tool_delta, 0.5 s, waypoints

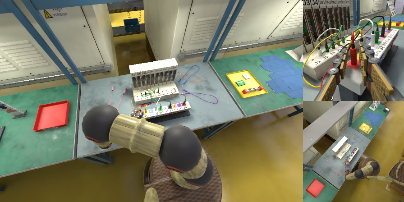R -80 776 376, 68 11 73, 73 -1 -68, 23. Base. Camera 921, 0 86 52, 100 0 0

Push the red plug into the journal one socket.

R529500475 B500500500
